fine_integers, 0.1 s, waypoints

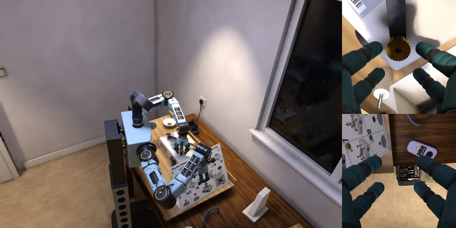R 335 -371 404, 0 0 -100, 21 -98 0, 38, tips 19 -27 131, 19 28 131, -19 27 131, -19 -27 131. L 362 29 233, 0 0 -100, 93 -37 0, 37, tips 19 26 131, 19 -27 131, -19 -26 131, -19 26 131. Base. Camera -115 -1277 1607, 23 77 -60, 96 -27 3
33535,-37055,40404,31216,3236,0,3845,1858,-2704,13136,1857,2761,13113,-1857,2712,13094,-1857,-2723,13104,36217,2874,23308,25966,17655,-36,3691,1870,2645,13055,1857,-2666,13110,-1857,-2617,13106,-1857,2631,13099,0,0,0

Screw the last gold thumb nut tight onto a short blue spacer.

33524,-37036,40439,31207,3229,-2,3888,1854,-2700,13139,1857,2752,13028,-1857,2722,13087,-1857,-2715,13142,37301,2782,23320,19193,24861,-31,3686,1870,2626,13052,1857,-2644,13109,-1857,-2553,13059,-1857,2611,13080,38,18,-4
